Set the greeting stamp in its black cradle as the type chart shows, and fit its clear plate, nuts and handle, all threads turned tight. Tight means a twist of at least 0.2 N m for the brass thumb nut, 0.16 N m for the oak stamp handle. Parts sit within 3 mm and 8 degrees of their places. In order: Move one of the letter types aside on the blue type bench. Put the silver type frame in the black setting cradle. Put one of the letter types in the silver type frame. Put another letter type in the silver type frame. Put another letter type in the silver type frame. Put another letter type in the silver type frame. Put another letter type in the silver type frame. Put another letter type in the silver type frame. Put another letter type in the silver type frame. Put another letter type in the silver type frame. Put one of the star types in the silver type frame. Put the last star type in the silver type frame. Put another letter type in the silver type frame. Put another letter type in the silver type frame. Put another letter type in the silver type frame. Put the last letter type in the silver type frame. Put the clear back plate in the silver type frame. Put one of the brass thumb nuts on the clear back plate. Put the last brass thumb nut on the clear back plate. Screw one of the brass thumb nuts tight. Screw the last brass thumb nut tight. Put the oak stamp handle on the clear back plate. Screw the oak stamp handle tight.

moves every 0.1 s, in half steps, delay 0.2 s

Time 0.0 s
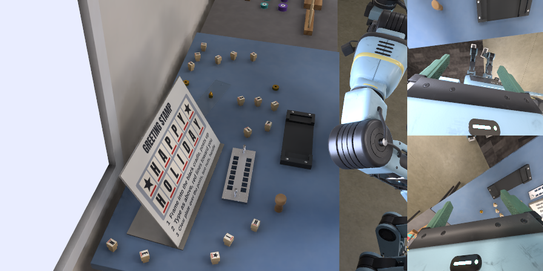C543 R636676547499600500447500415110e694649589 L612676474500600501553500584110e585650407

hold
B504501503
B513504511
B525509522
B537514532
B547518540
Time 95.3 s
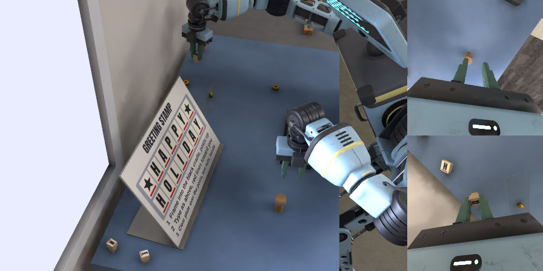C543 R501736611499600500584501446021e575683629 L568725450500600501600500490032e613685389

R588500421499408497500e524492532
R592500416500402500500
R590500415498404499500
R591500414499402497500
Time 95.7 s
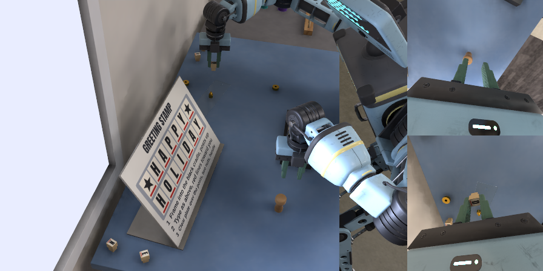C543 R521735592499600500599501517021e582678639 L568725450500600501600500490032e613684389

R592500416499402497500
R592500416498402499500
R590500415498402499500e486490477
R590502415500404500500
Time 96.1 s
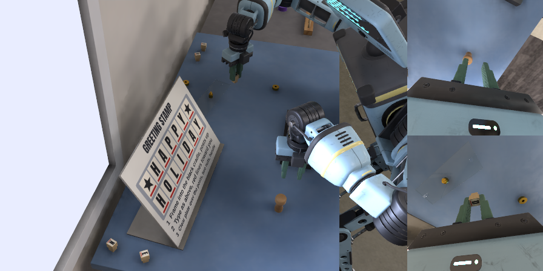C543 R541735573499600500560501580021e581678638 L568725450500600501600500490032e613684389

R590500415500404500500
R592500416499402497500
R591500418499404497500
R592502416498404499500e469492430
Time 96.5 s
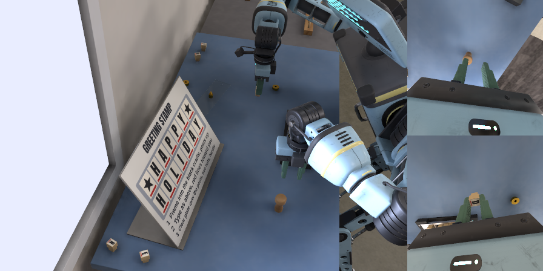C543 R558735557499600500500500600021e578677632 L568725450500600501600500490032e613684389

R590500415498404499500
R590498415498404499500
R587500420500408500500
R579502429500418500500
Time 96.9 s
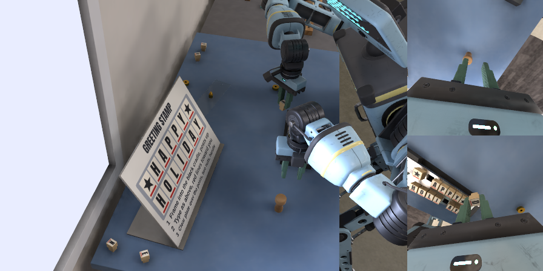C543 R580735536499600500425500566021e569676611 L568725450500600501600500490032e613685389

R563506443498434499500e489502424
R536518466498460499500
R513526487498484499500
R504516498
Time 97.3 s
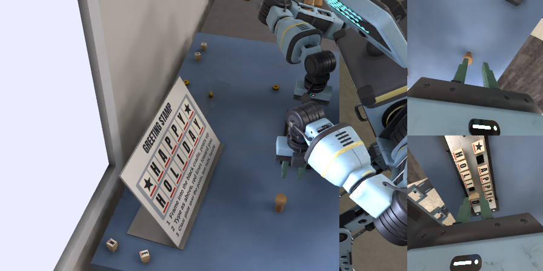C543 R594737523499600500403499523021e566676594 L568725450500600501600500490032e613684389

R500504500
hold
hold
R499514502
R499526502
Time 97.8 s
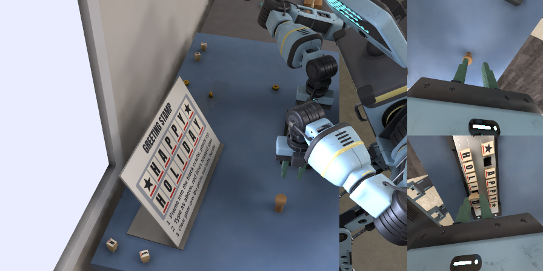C543 R594739523500600499402500521021e565678594 L568725450500600501600500490032e613684389

R500532500
R500530500
R500526500
R502526501
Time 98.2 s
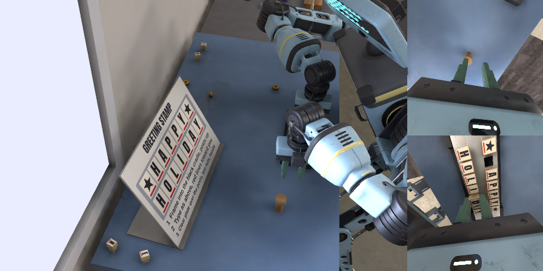C543 R594745523500600500402500521021e565681594 L568725450500600501600500490032e613684389

R501530503
R499528502500502500511
hold
R500502500500500500500
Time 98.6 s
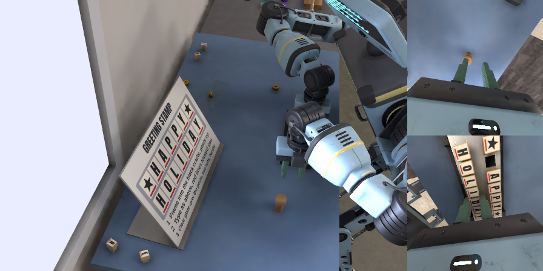C543 R594749523500600500402500521021e564683593 L568726450500600501600500490032e613685389

hold
R498496499
R500480500
R498464503500502500503
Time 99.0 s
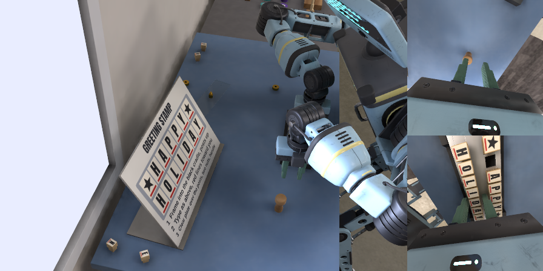C543 R594749523500600500402500521032e564684593 L568725450500600501600500490032e613684389

R482450521500514500500
R460448543500530500500
R439468570500548500500e519476596
R423490591501562498500
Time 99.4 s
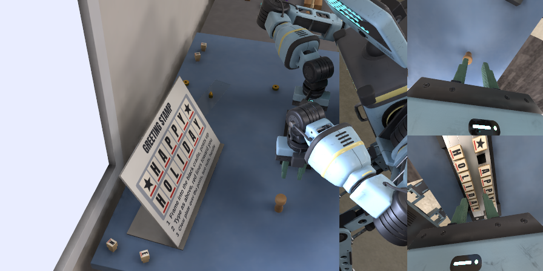C543 R590739528499600499405500532035e566679601 L568725450500600501600500490032e613684389

R417498596501568498500
R417500596502566501500
R417502596502566501500
R417502596500568500500
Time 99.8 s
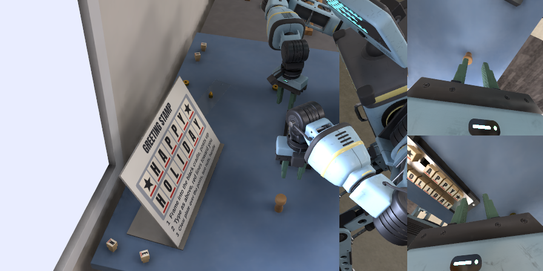C543 R572737548500600499432500574035e573679625 L568725450500600501600500490032e613685389

R417500596500568500500e544506569
R418500595502566501500e539502554
R416500594502566501500e534504543
R415502595502566501500
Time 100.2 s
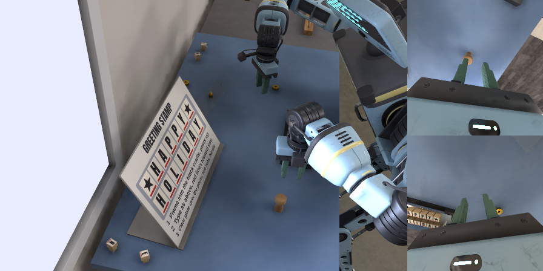C543 R554737570500600499478501598035e583681642 L568725450500600501600500490032e613684389

R416500598502566501500
R417500596500566500500
R416500594500566500500
R415502595503568499500
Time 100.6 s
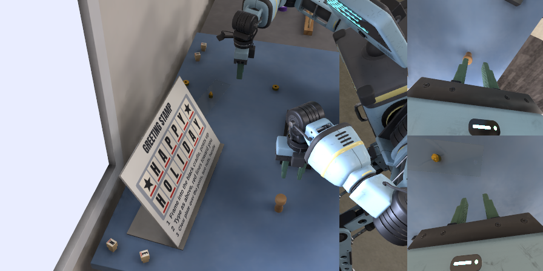C543 R538737589500600499522501597035e588682647 L568725450500600501600500490032e613685389

R415502595503568499500e492496490
R416500594502566501500
R418498590501564503500
R419500589502562501500
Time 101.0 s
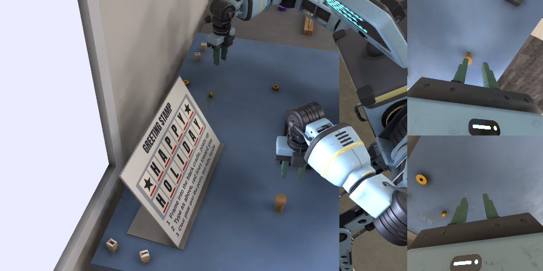C543 R520738611501600499568500573035e588684648 L568726450500600501600500490032e613685389

R430502576502554501500
R441504562502546501500
R454512546502534501500
R472524525502520501500
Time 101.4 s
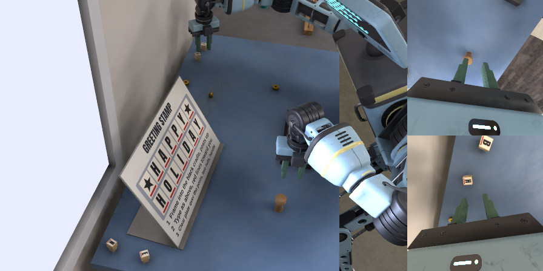C543 R505738630500600499593500536035e582685641 L568725450500600501600500490032e613685389

R488526507
R496514500
hold
hold
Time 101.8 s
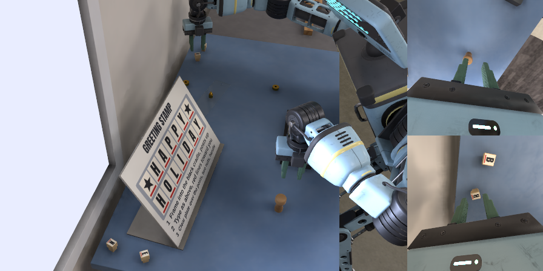C543 R500742635500600499597500523035e577688634 L568725450500600501600500490032e613685389

R499516497
R502532497500498500500
R504538498
R500534500500498500475
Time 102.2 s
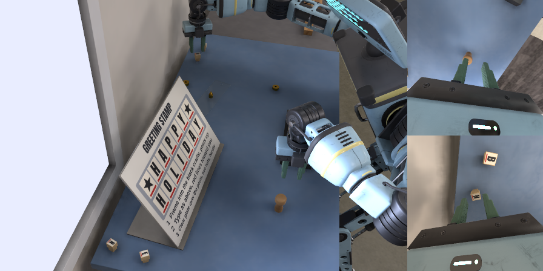C543 R500745635500600500597500524035e577690635 L568725450500600501600500490032e613685389

R500520500
hold
R500502500
R500498500
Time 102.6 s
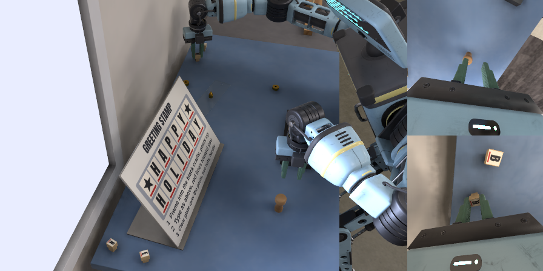C543 R500750635500600500597500525021e577692635 L568725450500600501600500490032e613685389

R501482498
R503462495500498500500
R513438480500488500500
R527426458500474500500
R543448433500460500500
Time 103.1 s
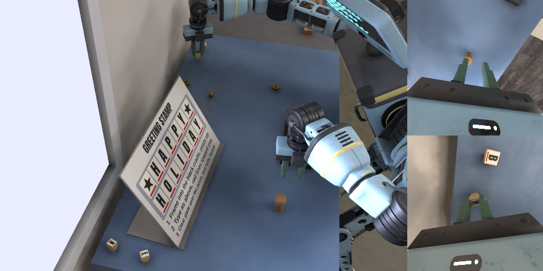C543 R500746634500600500597500526021e577690635 L568725450500600501600500490032e613685389

R557480415500448500500
R564494403498440499500e523488527
R569498397498436499500e515484514
R569500392498434499500e509492508
